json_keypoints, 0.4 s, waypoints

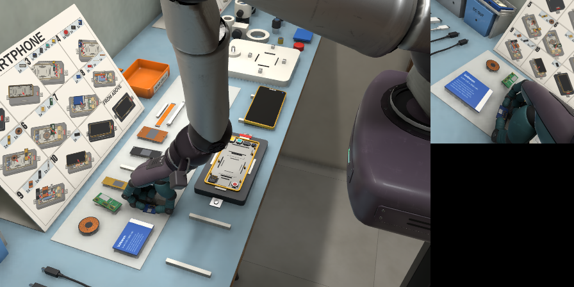R 497 76 -4, -1 12 -99, 99 12 1, 11, tips 17 28 107, 17 65 108, 6 44 74, -10 40 66, -22 39 60. Camera 189 556 674, 25 -71 -66, -94 -34 1
{"arm": {"points": [497.5, 61.3, 115.2, 481.1, 74.1, -4.0, 512.2, 77.9, -3.7], "thumb": [17.5, 28.0, 106.7], "index": [17.4, 64.9, 108.4], "middle": [6.4, 43.6, 74.0], "ring": [-9.9, 40.5, 65.7], "little": [-21.5, 38.7, 59.5]}}

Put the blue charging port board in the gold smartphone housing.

{"arm": {"points": [497.4, 60.5, 127.1, 486.5, 73.9, 8.0, 506.3, 76.3, 8.1], "thumb": [17.5, 31.1, 105.2], "index": [18.6, 60.4, 105.9], "middle": [6.4, 43.6, 71.0], "ring": [-9.9, 40.5, 62.7], "little": [-20.5, 39.3, 56.4]}}
